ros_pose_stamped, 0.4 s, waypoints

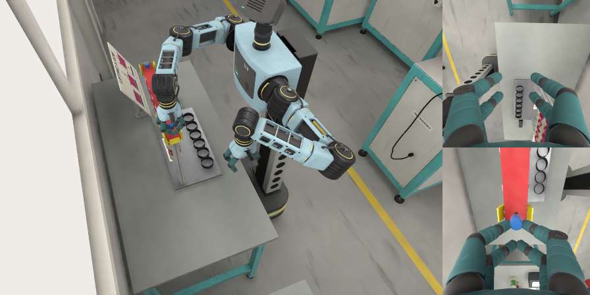R 456 126 1182, 0 0 -100, -100 0 0, 14, tips 19 -15 131, 19 15 131, -19 7 128, -19 -6 128. L 273 349 1172, 0 -2 -100, 100 1 0, 44, tips 18 30 131, 19 -30 131, -19 -30 131, -19 31 131. Base. Camera 550 875 2079, -21 -55 -81, -93 36 0
right_pose: {position: {x: 0.4560, y: 0.1261, z: 1.1825}, orientation: {x: -0.709, y: 0.706, z: 0.001, w: 0.001}}
right_gripper: {position: 0.0138}
right_thumb: {thumb_x: 0.0185, thumb_y: -0.0146, thumb_z: 0.1306}
right_index: {index_x: 0.0186, index_y: 0.0154, index_z: 0.1309}
right_middle: {middle_x: -0.0186, middle_y: 0.0069, middle_z: 0.1280}
right_ring: {ring_x: -0.0186, ring_y: -0.0056, ring_z: 0.1280}
left_pose: {position: {x: 0.2726, y: 0.3488, z: 1.1721}, orientation: {x: 0.702, y: 0.712, z: -0.009, w: 0.009}}
left_gripper: {position: 0.0444}
left_thumb: {thumb_x: 0.0184, thumb_y: 0.0304, thumb_z: 0.1310}
left_index: {index_x: 0.0186, index_y: -0.0302, index_z: 0.1308}
left_middle: {middle_x: -0.0186, middle_y: -0.0304, middle_z: 0.1309}
left_ring: {ring_x: -0.0186, ring_y: 0.0307, ring_z: 0.1309}
base: {forward: 0.0000, left: 0.0000, turn_left: 0.000}

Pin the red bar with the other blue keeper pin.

right_pose: {position: {x: 0.4555, y: 0.1261, z: 1.1700}, orientation: {x: -0.708, y: 0.706, z: 0.001, w: 0.001}}
right_gripper: {position: 0.0000}
right_thumb: {thumb_x: 0.0185, thumb_y: -0.0056, thumb_z: 0.1276}
right_index: {index_x: 0.0186, index_y: 0.0006, index_z: 0.1250}
right_middle: {middle_x: -0.0186, middle_y: 0.0026, middle_z: 0.1259}
right_ring: {ring_x: -0.0186, ring_y: 0.0000, ring_z: 0.1259}
left_pose: {position: {x: 0.2726, y: 0.3489, z: 1.1721}, orientation: {x: 0.703, y: 0.712, z: -0.008, w: 0.008}}
left_gripper: {position: 0.0449}
left_index: {index_x: 0.0186, index_y: -0.0310, index_z: 0.1309}
left_middle: {middle_x: -0.0186, middle_y: -0.0312, middle_z: 0.1310}
left_ring: {ring_x: -0.0186, ring_y: 0.0308, ring_z: 0.1308}
